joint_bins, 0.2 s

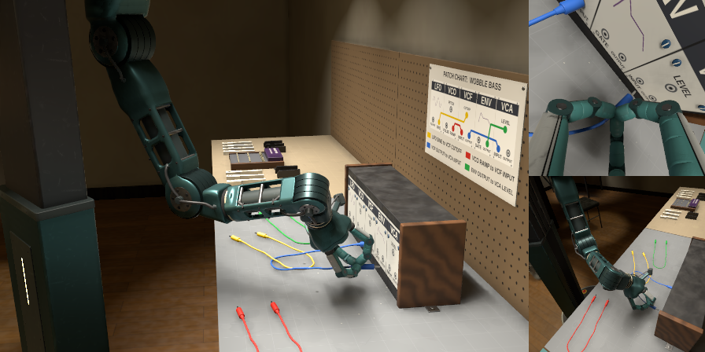R joints 66 19 85 46 -105 36, 393 -376 59, 54 -31 -78, -27 -94 18, 1, tips 0 -10 137, 5 3 135, -9 5 137. Torso joints 701. Base. Camera -482 -1096 576, 62 73 -27, 76 -65 -2

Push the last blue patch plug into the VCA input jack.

130 136 110 133 128 117 0 128 128 128 128 128 128 128 128 128 128 128 128 128
